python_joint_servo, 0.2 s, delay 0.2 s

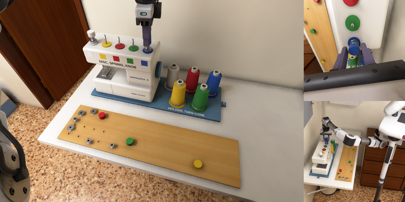R joints -60 109 90 92 -109 -90 -149, 766 115 280, 0 0 -100, 89 46 0, 35. Torso joints 656. Base. Camera 324 -201 588, 54 37 -76, 55 -83 -1
arm.servo_j([-1.041, 1.905, 1.569, 1.598, -1.902, -1.566, -2.602])
arm.gripper.move(0.035)
torso.move(0.656)
base.move(0.000, 0.000, 0.000)

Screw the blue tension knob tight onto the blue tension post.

arm.servo_j([-1.042, 1.905, 1.568, 1.599, -1.905, -1.565, -2.612])
arm.gripper.move(0.028)
